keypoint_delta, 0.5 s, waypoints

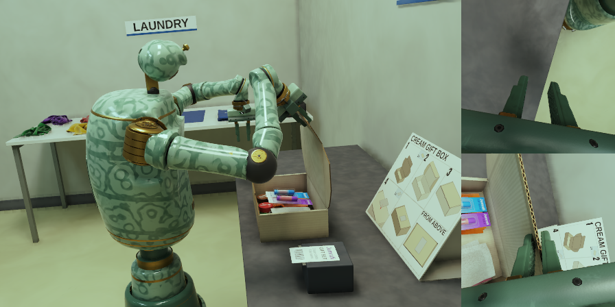R 210 305 1384, 61 70 38, 75 -66 1, 10. L 16 440 1760, 0 100 -1, -100 0 -2, 30. Base. Camera 638, -2 27 96, 100 8 0

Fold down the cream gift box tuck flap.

R471535500548455502531452501 L501500500 B500500500
